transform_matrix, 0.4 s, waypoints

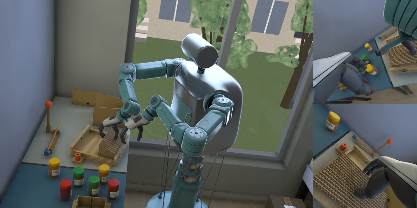R 506 -61 882, -5 -4 -100, 82 -57 -2, 53, tips 15 13 124, 21 80 125, 4 81 125. L 460 138 993, 0 0 -100, -100 0 0, 55, tips 15 -12 124, 21 -82 125, 4 -82 125. Base. Camera 992 1443 1941, -39 -80 -46, -92 36 14
right matrix: 0.565 0.824 -0.049 0.506 0.823 -0.567 -0.036 -0.061 -0.057 -0.020 -0.998 0.882; gripper: 0.053; thumb: 0.015 0.013 0.124; index: 0.021 0.080 0.125; middle: 0.004 0.081 0.125
left matrix: -0.002 -1.000 -0.002 0.460 -1.000 0.002 0.001 0.138 -0.001 0.002 -1.000 0.993; gripper: 0.055; thumb: 0.015 -0.012 0.124; index: 0.021 -0.082 0.125; middle: 0.004 -0.082 0.125
base: 0.000 0.000 0.000

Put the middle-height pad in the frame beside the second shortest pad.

right matrix: 0.565 0.824 -0.049 0.507 0.823 -0.567 -0.036 -0.062 -0.057 -0.020 -0.998 1.001; index: 0.021 0.081 0.125; middle: 0.004 0.080 0.125
